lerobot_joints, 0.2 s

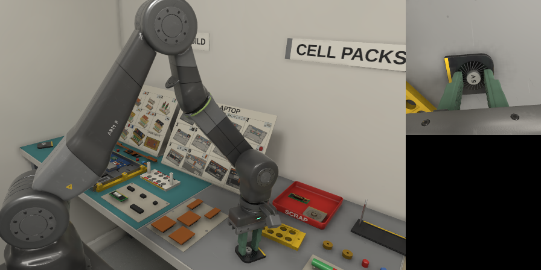R joints 28 44 95 0 41 -93, 436 -275 21, 0 0 -100, -91 43 0, 28. Torso joints 445. Base. Camera -111 -556 553, 72 59 -35, 64 -77 3
{"j1.pos": 28.3, "j2.pos": 43.9, "j3.pos": 95.2, "j4.pos": 0.3, "j5.pos": 40.7, "j6.pos": -93.4, "grip.pos": 25, "t1.pos": 444.9, "forward.pos": 0.0, "left.pos": 0.0, "turn_left.pos": 0.0}

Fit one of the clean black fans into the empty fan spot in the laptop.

{"j1.pos": 28.2, "j2.pos": 43.9, "j3.pos": 95.2, "j4.pos": 0.4, "j5.pos": 40.9, "j6.pos": -92.8, "grip.pos": 0, "t1.pos": 444.8, "forward.pos": 0.0, "left.pos": 0.0, "turn_left.pos": 0.0}
